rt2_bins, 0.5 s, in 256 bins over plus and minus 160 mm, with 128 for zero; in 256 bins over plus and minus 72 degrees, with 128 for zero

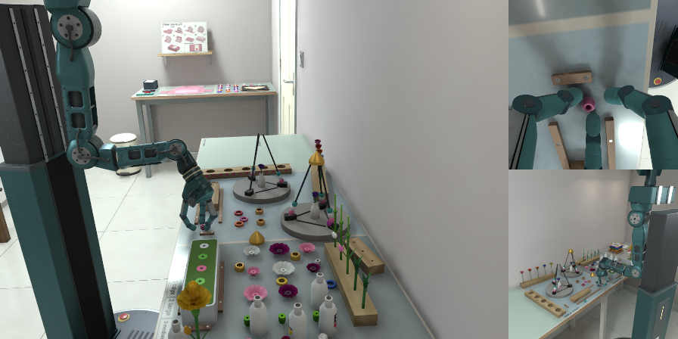R 359 38 19, -1 -1 -100, -93 38 0, 29, tips 0 -23 153, 20 12 152, -20 11 152. Base. Camera 742 -986 620, -18 91 -36, 98 19 -3

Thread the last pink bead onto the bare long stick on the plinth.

0 128 128 125 128 128 128 229 128 135 128 123 125 129 133 125 129 128 128 128
